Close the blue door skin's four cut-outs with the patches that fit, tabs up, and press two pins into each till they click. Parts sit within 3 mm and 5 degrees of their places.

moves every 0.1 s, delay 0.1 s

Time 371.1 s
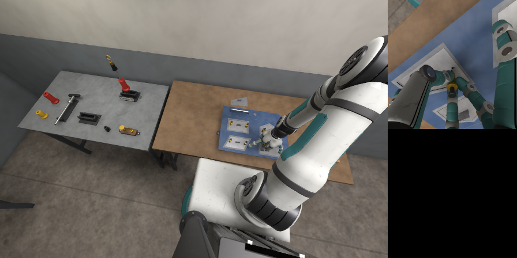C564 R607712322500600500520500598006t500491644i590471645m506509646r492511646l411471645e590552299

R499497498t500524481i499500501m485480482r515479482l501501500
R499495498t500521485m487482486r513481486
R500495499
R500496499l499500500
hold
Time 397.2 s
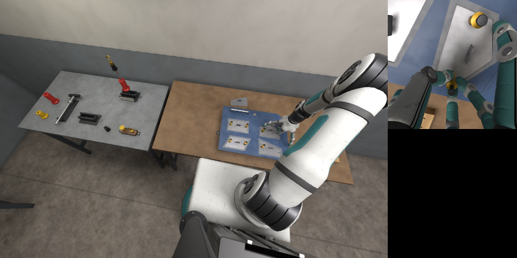C564 R635713344500600500572500569006t500490646i590471645m506509646r493510647l410471645e601564303

R499508499
R499508498t499531475r520472473
R499510498
R499511498t500532473m483476478r519473475
hold
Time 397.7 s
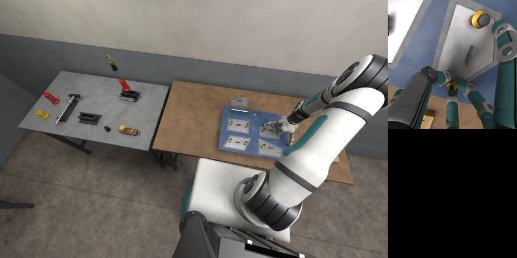C564 R636715344500600500572500569006t500490646i590471645m506509645r493510647l410471645e602565304

hold
hold
R499503499t500525481m487482484r515479483
R499500499t500509494m495493495r506492495
R500500499t500499500m500500501r500499500
Rm500501500r500501500
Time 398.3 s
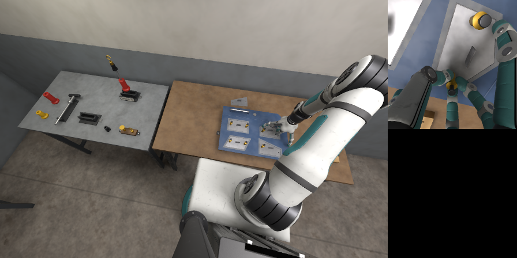C564 R635716344500600500572500569007t500489646i590471645m507509646r493510647l410471645e602565304

Rr500501500
R499499498t500500499m500501499r500501499
R499490498t500498499m501502499r498502499
R501479499t500493500i508497496m504506500r496505499l492497496
R505466498t500492500i515495491m505507500r495506499l487496493
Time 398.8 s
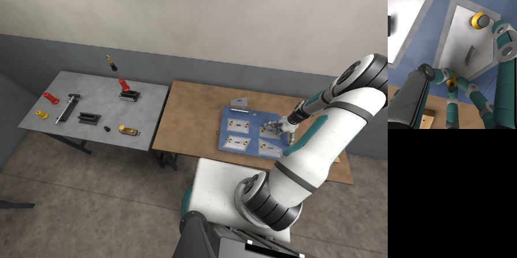C564 R635713343500600500572500569015t500485646i590471645m509512646r490513647l410471645e601564303

R511459496500499500500t500494500i516495490l487496492
R527464492500495500500t500498501i513496491m502502501r499501501l487496491
R542475488500492500500i510497492r500500501l489496491
R552487487500490500500l491497493
R555494486500488500500m499500500
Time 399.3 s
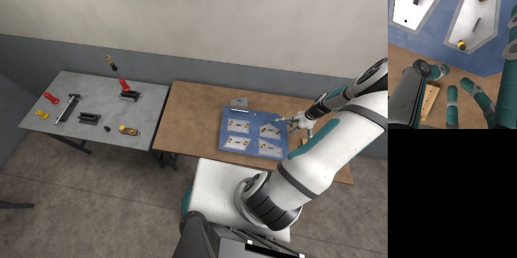C564 R649697340500600501566500575026t500479647i610464632m513517647r487517647l391465633e601556295

R555498485499487500500i502499498
R555499485500487499500
R554500485500487499500
R554499485500487499500
R554499486500487499500
